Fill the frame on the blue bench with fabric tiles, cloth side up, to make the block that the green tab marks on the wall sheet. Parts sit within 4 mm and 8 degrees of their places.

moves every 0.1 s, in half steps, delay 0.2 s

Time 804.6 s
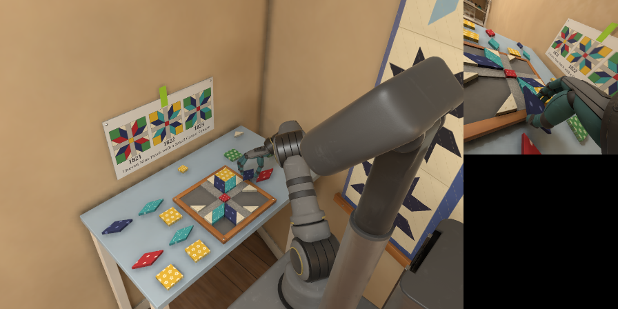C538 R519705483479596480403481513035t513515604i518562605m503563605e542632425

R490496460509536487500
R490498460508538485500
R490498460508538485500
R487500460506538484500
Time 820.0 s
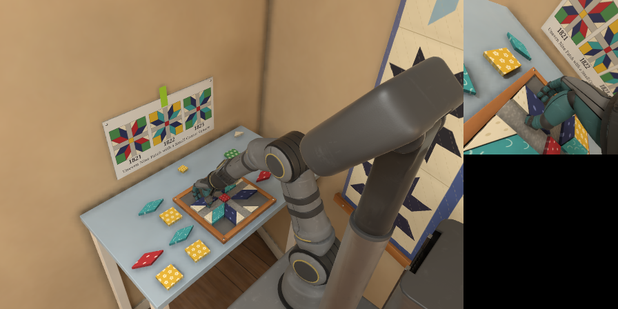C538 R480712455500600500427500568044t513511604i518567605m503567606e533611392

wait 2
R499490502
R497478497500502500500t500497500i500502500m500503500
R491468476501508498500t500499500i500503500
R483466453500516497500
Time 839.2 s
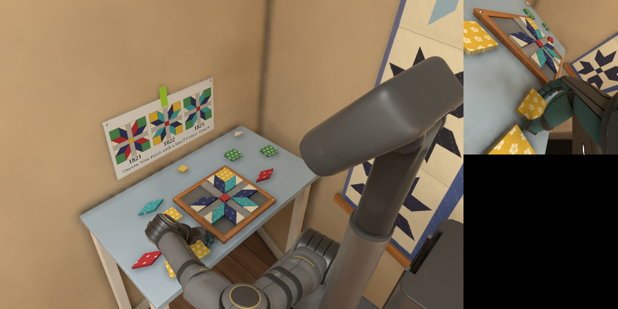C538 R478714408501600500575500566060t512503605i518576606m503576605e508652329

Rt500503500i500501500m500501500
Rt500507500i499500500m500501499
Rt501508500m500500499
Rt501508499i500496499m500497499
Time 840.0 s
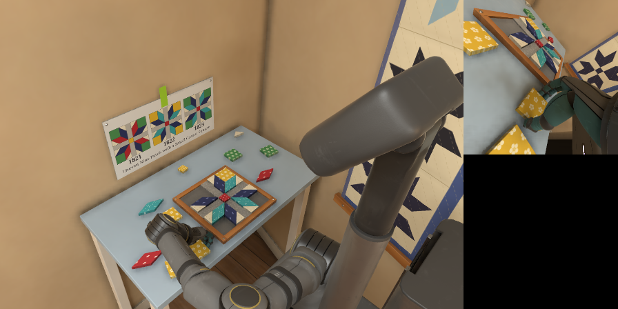C538 R478714408501600500575500566052t513508604i518572605m503572605e508652329

R502498501
R500486503
R503472505
R518456521501498498500
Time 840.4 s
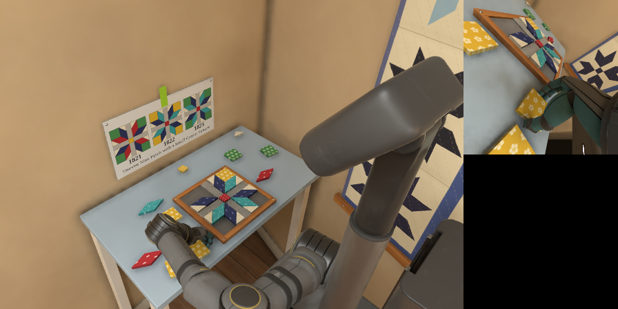C538 R478714408501600500575500566052t513507604i518571606m503571605e508652329

R538450541503496497500t499509500i500496500
R560462568505494494500e496486510
R572480585507492492500e488496514
R572496585508490491500
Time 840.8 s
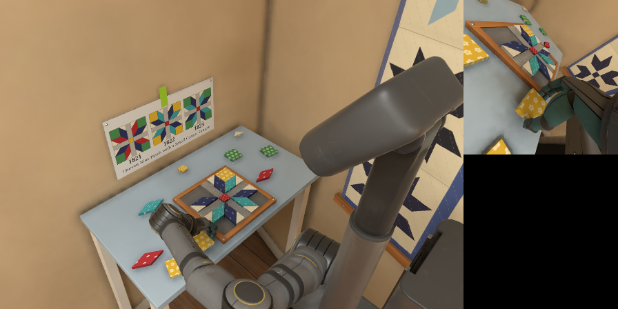C538 R483707413502600501574498567052t513507605i518571606m503571606e509649329

R563502571508490494500
R546508551507494495500
R529508534
R514506518
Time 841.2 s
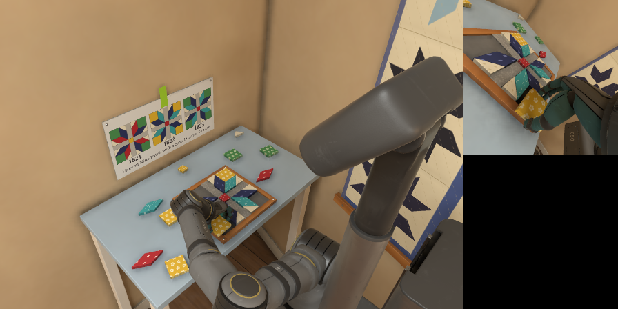C538 R495706427506600505570492571052t512507605i518571606m503571606e507648332

R506504508501498498500
hold
hold
hold
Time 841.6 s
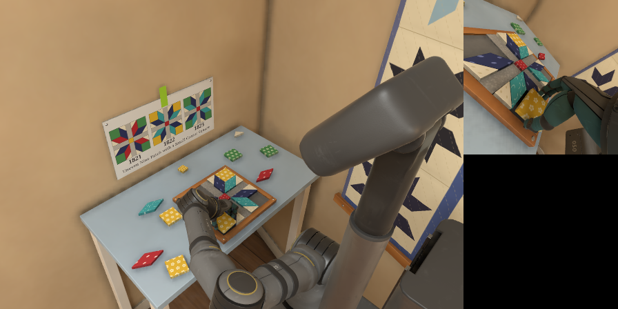C538 R498707430507600507569490572052t512507605i518571606m503571606e506649334

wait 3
R500500503500502500500
R502504504
R502508504500504500500
R502510504
R500510506
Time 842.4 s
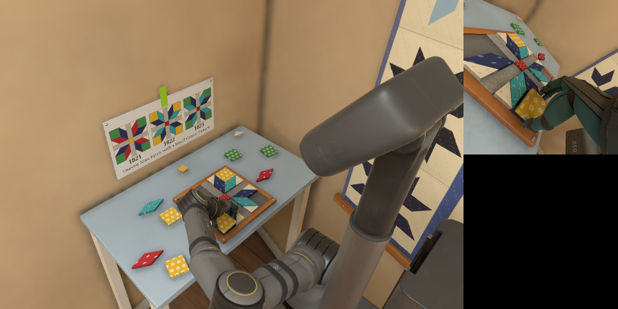C538 R498707430507599507569490572052t512507605i518571606m503571606e505649334

R499508507
R498508506
R498506506
R500504506
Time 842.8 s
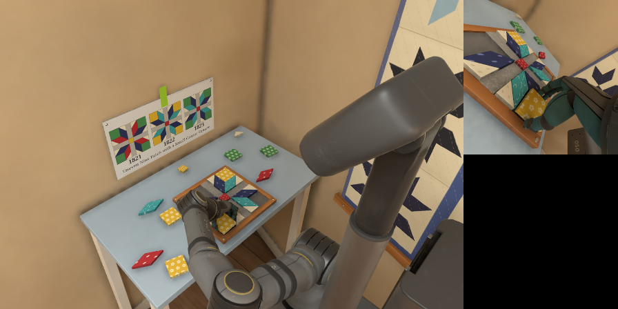C538 R498709430507599507570490571052t512507605i518571606m503571606e504650335

Rt501509499m500497499
R502502504
R502504504
Rt500504500i500498500m500498500
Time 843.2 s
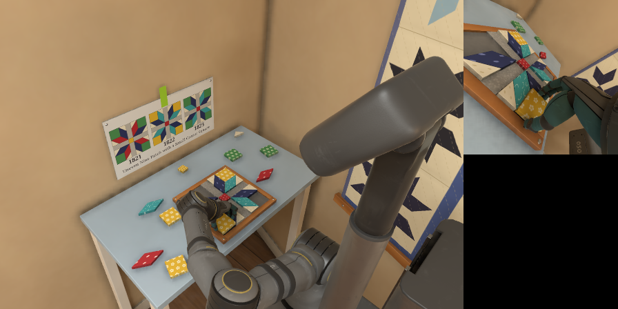C538 R497710431507599507570490571052t512507605i518571606m503571606e504650335

Rt500500501i500499500m500500501
R502500501t500499500i500501500m500501500
Rt500499500i500502500m500502500
Rt500498500i500503500m500503500
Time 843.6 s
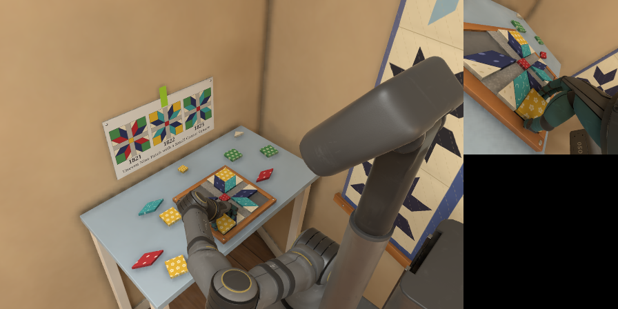C538 R497710431507599507570490571053t512506604i518572606m503572605e504650336

Rt500497500i500503500m500503500
Rt500497500i500503500m500504500
hold
hold
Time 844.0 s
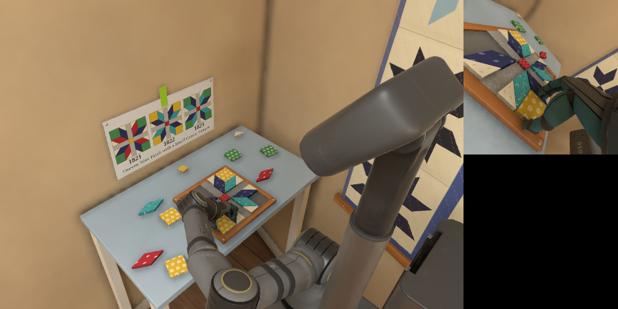C538 R498711431507599507570490571058t512504605i518574606m503574605e504650335

Rt500499500i500501500
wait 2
R502488501
R497478497t500498500i500502500m500502500
R480472477499506502500
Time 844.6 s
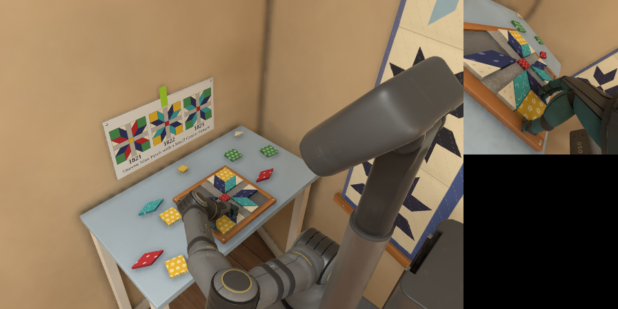C538 R498710431507599507570490571063t512502605i518577606m503577605e504650335

R457474455497512503500
R436482431496518505500
R424490417496520505500
R419496408495522506500
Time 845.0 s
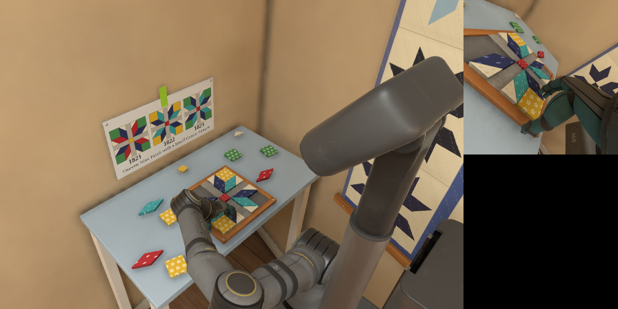C538 R493706426506600506573491568066t512500605i518578606m503579605e505649334

R417500406495524506500e500514494
R417502406493524508500e494514500
R420504409493524505500e490514505
R431508421493520505500e488512508
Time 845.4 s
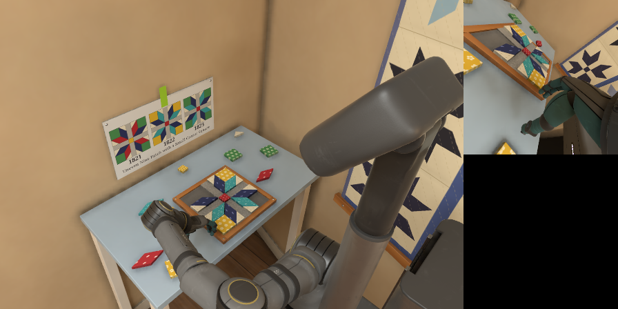C538 R478705410503600503582495557066t512500605i518578606m503579605e507651331

R443512437496516505500
R463518460496510505500
R479520479497506503500
R491514492
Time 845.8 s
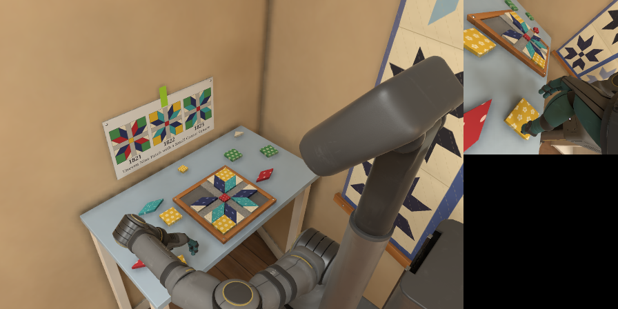C538 R466707396501600501588499547066t512500605i518578606m503579605e505654332

hold
hold
hold
hold
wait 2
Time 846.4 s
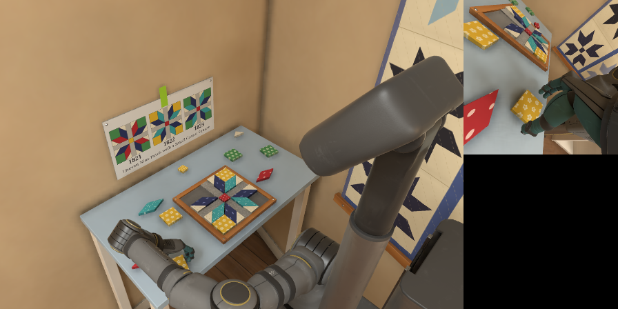C538 R464709394500600500589500545066t512500605i518578606m503579605e504655333

R503510505
R506520511t501502500i500499500m500498500
R506528511t501503500m500499500
R503526508t501507501i500497500m500498500
R500518503t500501500i500501500m501500500
Rt500504500i500499500m500498500
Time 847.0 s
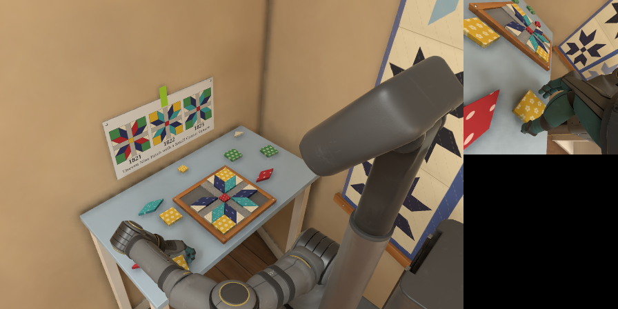C538 R465712395500600500589500545064t513501605i518578606m503578605e504656333

Rt500498500m500499500
Rt500502500
Rt500501500m500498500
Rt500507500i500494500m500492500
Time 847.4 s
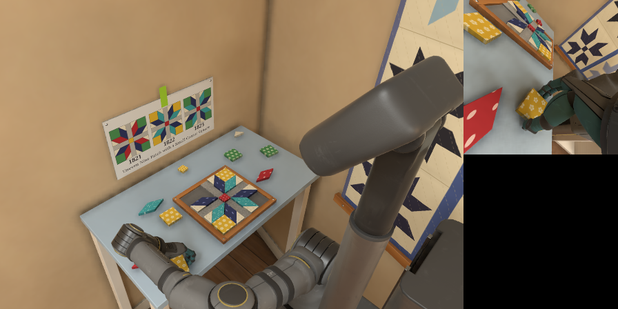C538 R465714395500600500589500545060t513504605i518576606m503576605e503657333

Rt500510500i500490500m500488500
Ri500490500m500489500
Rt500499500i500502500m500500499
Rt500504500i500501500m500500499
Rt500509499i500499499
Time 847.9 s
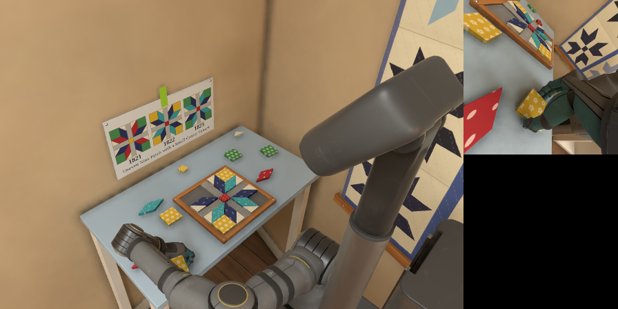C538 R465714395500600500589500545052t513506605i518571606m503570606e503657333

Ri500496500m500498500
Ri500495500m500496500
Ri500494500m500494500
Rt500507500
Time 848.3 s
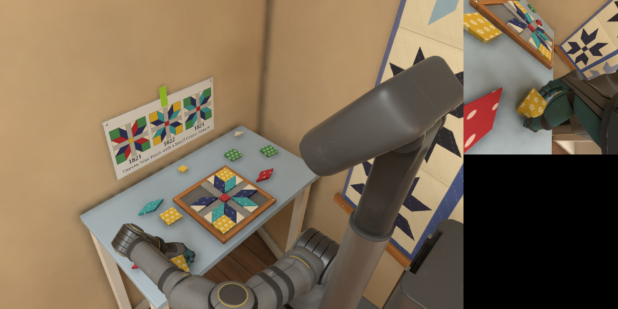C538 R464714395500600500589500545052t513508605i518573605m503573605e503657333

Rt500508500
hold
R502498501
R502488501
R503476505
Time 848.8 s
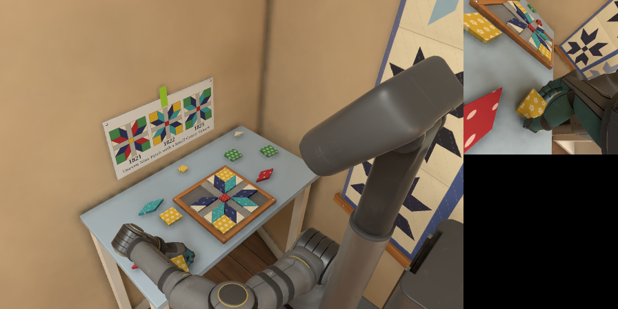C538 R464714395500600500589500545052t513507605i518571605m503571606e503657333

R514460518500498500500
R529450534499496502500
R552458556499492502500e512476495
R572476576497490503500e511480496
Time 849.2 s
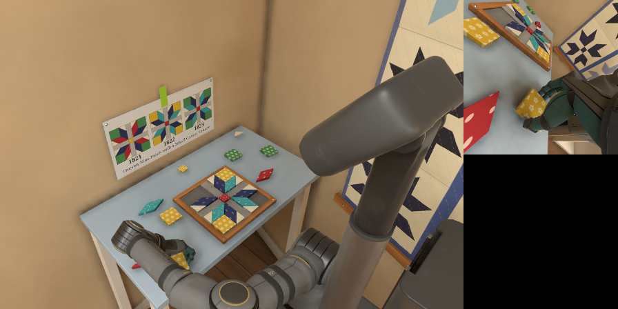C538 R465711396500600500589500546052t513507605i518571605m503571606e504655333

R584492587499488502500
R587498592499486502500
R587498592499486502500
R587498592499486504500
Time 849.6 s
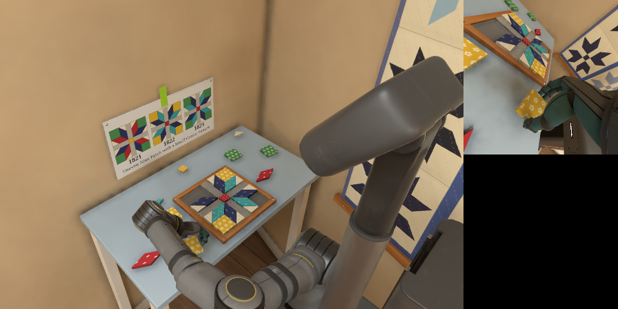C538 R476705408498600498586503551052t513507605i518571605m503571606e506651333

R587500592499486504500
R588500593500486503500
R588500593499486502500e479474551
R588500593499488502500
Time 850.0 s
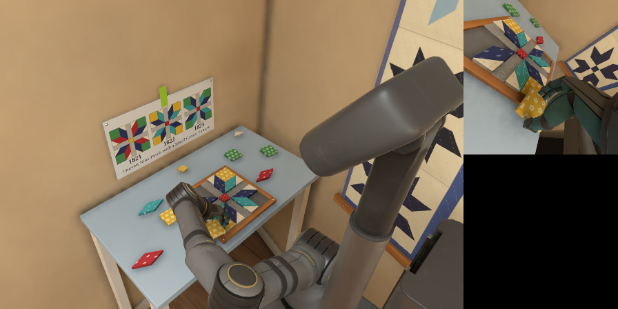C538 R492705423496600497581505558052t513507605i518571605m503571606e505645337

R588500593497488503500
R586500594500486503500
R585500591500486503500
R582502588500488503500
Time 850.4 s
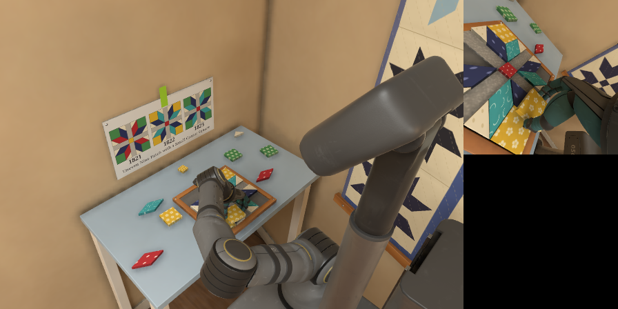C538 R508705440495600494576508564052t513507605i518571605m503571606e501640348

R573502577499490502500
R558504564499492502500
R540506546500492500500
R525508530502496501500
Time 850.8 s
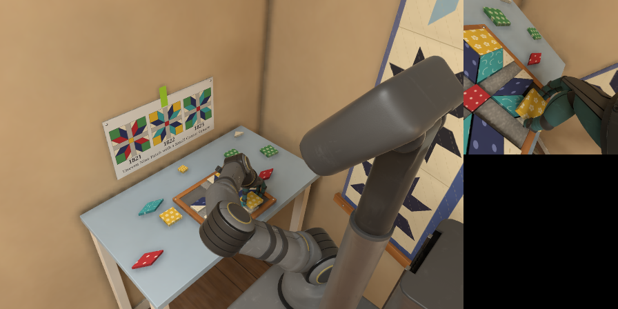C538 R522706455494600493571510570052t513507605i518571605m503571606e501632364

hold
R505502507
hold
hold
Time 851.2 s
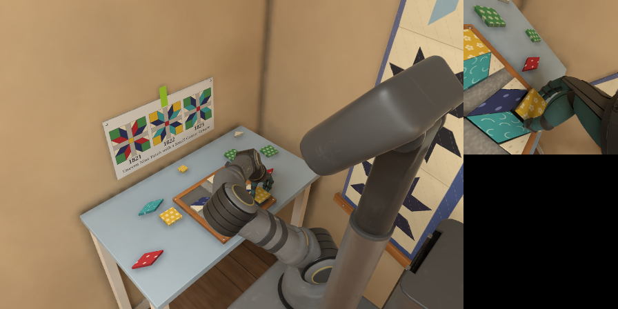C538 R528707461493599492569510572052t513507605i518571605m503571606e502629372

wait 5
R500504500500498500500
R499506502
R499508502
R500508503
R502508501
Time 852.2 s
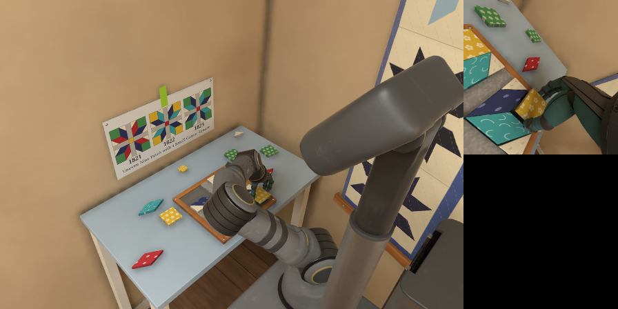C538 R528707461493600493568510572052t513507605i518571605m503571606e502629372

R502506501
R499506502
R496506502
R496506502
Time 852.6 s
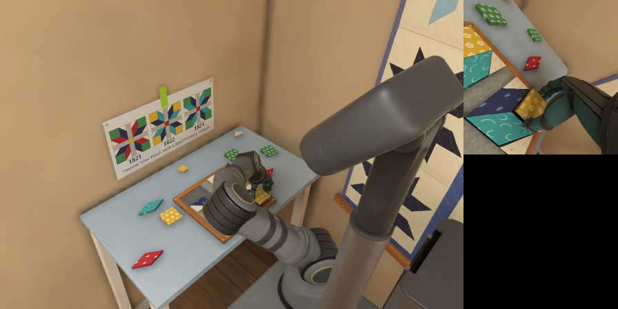C538 R528709461493600493568510572052t513507605i518571605m503571606e502630372

R497504500
R497504500
hold
hold
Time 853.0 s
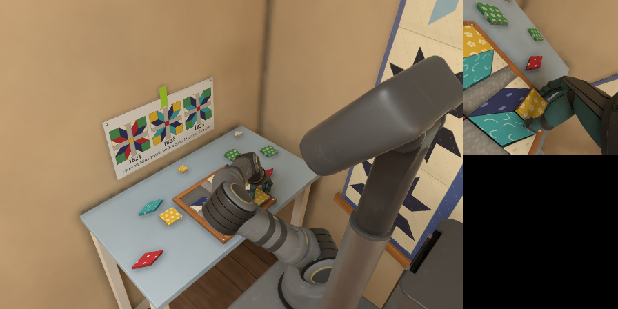C538 R527710461493600493568510572052t513507605i518571605m503571606e502630373

R500502500t500505500i500498500m500498500
Rt501500500i500499500m500499500
Rt500499500i500501500m500501500
Rt500498500i500502500m500502500
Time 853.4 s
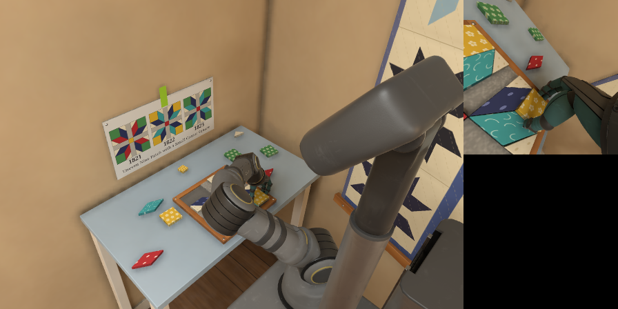C538 R527710461493600493568510572052t513507605i518571605m503571606e501630373

Rt500498500i500503500m500503500
Rt500497500i500503500m500504500
Rt500497500i500503500m500505500
Rm500505500
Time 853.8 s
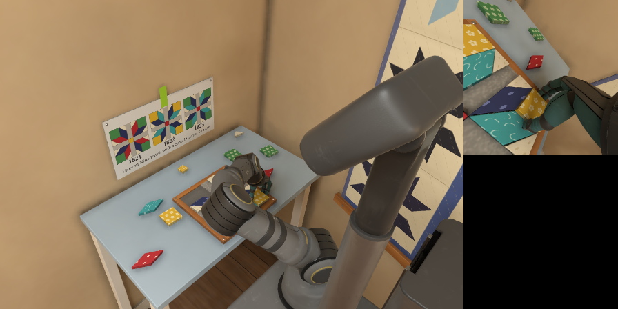C538 R527711461493600493568510572056t513505605i518573605m503572606e501630373

hold
Rm500503500
hold
hold
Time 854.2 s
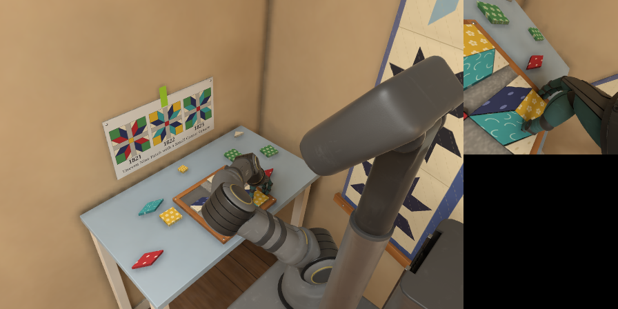C538 R527711461493600493568510572062t513502605i518576605m503577605e501630373

R500492503
R500482503
R502468501
R500460500m500499500
R500462500
R499472502
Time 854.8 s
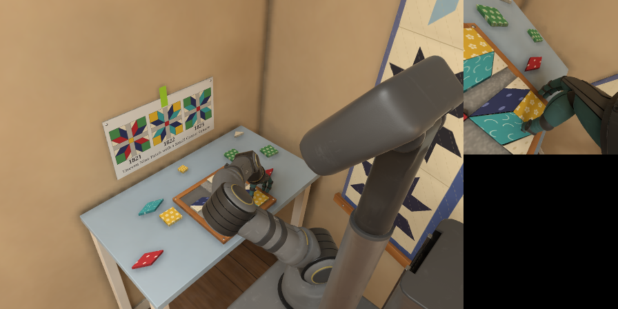C538 R527708461493600493568510572063t513502605i518576605m503578605e502630372

R500484503
hold
Rm500499500
hold
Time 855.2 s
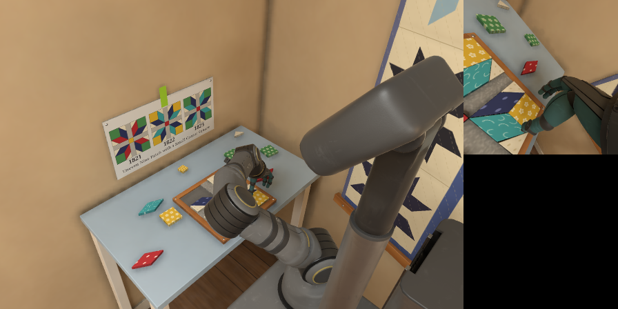C538 R527702461493600493568510572062t513502605i518576605m503577605e503628370

hold
B503497500
B512490500
B525480499
B536472499
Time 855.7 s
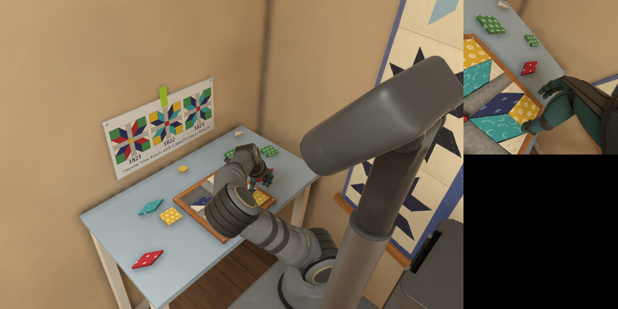C538 R527702461493600493568510572062t513502605i518576605m503577605e503628370

B541468499
B540468499
B535472499
B525480500
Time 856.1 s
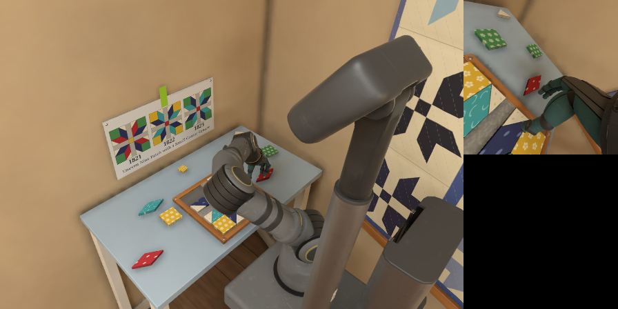C538 R525702479493600493568510572062t513502605i518576605m503577605e501628388

B512490500
hold
hold
hold
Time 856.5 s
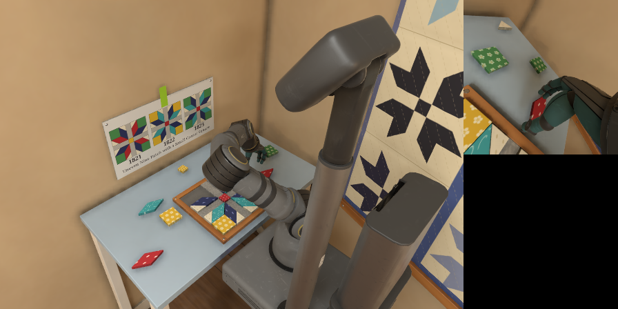C538 R524702493493599492569510572062t513502605i518576605m503577605e500628401

hold
R499500507500496500500t500502500i500498500m500498500
R497500516500492500500t500507500i500493500m500492500
R495500530501482498500t499512500i500488500m500488500
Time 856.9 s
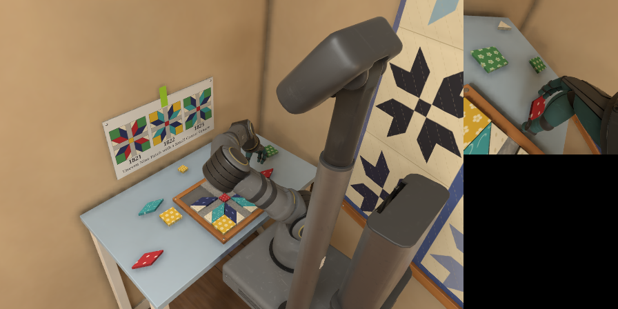C538 R524702492493600493569510572062t513502605i518576605m503577605e500628401

R493502544501474498500t499511500i500489500m500488500
R490502557503466500500t500502500i500499500m500499500
R489504567503462500500t500506499i500496499m500498499
R488502572503458500500t500502500i500498500m500498500
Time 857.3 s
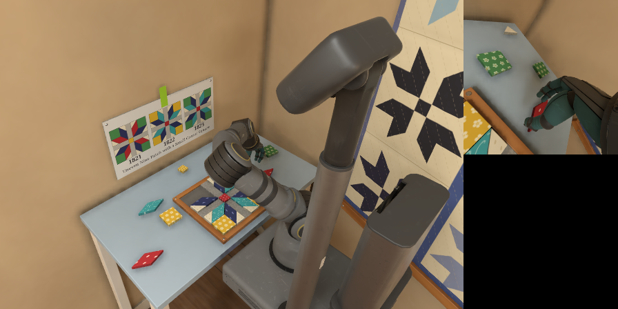C538 R523702497495600493561509578042t513511605i518566605m503566606e501627405

R487502573503456500500t500504500
R487502573503456500500t500503500i500498500m500498500
R487502573504456501500t500501500i500499500
R487502573504456501500
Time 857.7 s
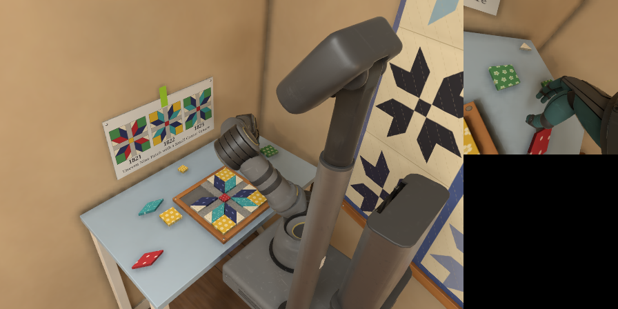C538 R521703509497600492540508591036t513515604i518563605m503563605e507623416

R485502572504456501500
R486502570504456501500
R488502572504456501500
R488500572504456501500
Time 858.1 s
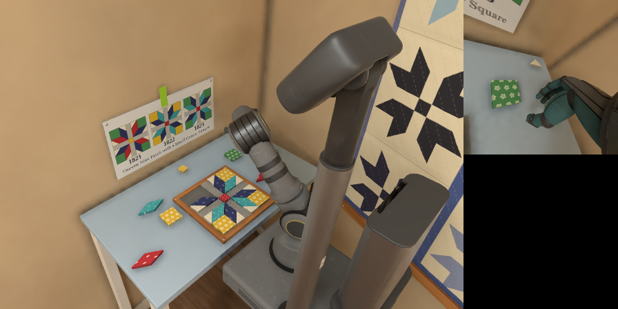C538 R519704522500600493514507599034t513516604i518562605m503563605e515621428

R487502573504458501500
R487502573503458503500
R488504572503456503500
R488504572503456503500
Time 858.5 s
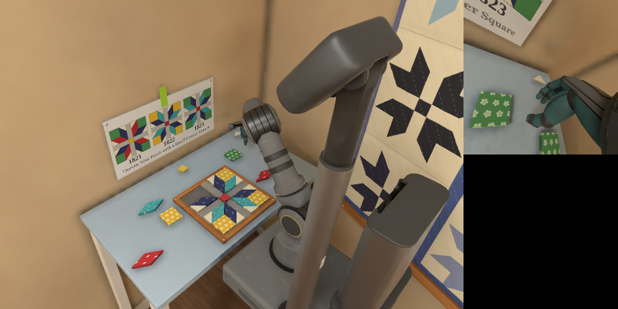C538 R517704535501600496487504599034t513516604i518562605m503563605e523623440

R486504570505456504500
R486506570503456503500
R486508568503458503500
R489514559503464503500
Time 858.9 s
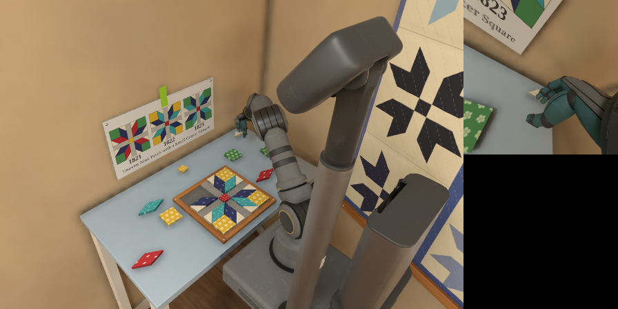C538 R515705548502600498461503592034t513516604i518562605m503563605e530631452

R491518547503470503500
R495520530503480503500
R497520516
R499514507502496501500
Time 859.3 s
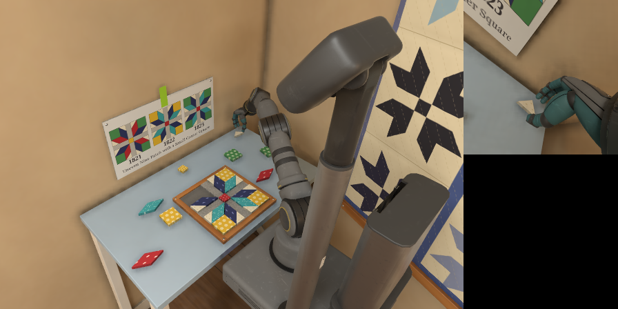C538 R513707559501600499441501581034t513516604i518562605m503563605e536645463

hold
hold
R500500500
hold
